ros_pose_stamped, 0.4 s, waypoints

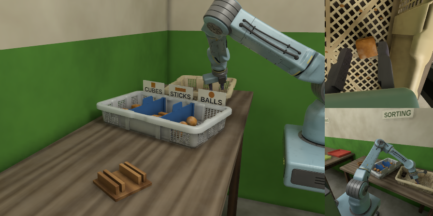R 466 -342 62, -1 -51 -86, -90 -37 23, 41. Base. Camera 245 989 374, 35 -89 -30, -93 -36 0
pose: {position: {x: 0.4659, y: -0.3421, z: 0.0623}, orientation: {x: 0.816, y: -0.514, z: 0.135, w: 0.227}}
gripper: {position: 0.0414}
base: {forward: 0.0000, left: 0.0000, turn_left: 0.000}

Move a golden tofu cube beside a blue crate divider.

pose: {position: {x: 0.4667, y: -0.3439, z: 0.0317}, orientation: {x: 0.816, y: -0.510, z: 0.129, w: 0.239}}
gripper: {position: 0.0373}
base: {forward: -0.0001, left: 0.0000, turn_left: 0.000}
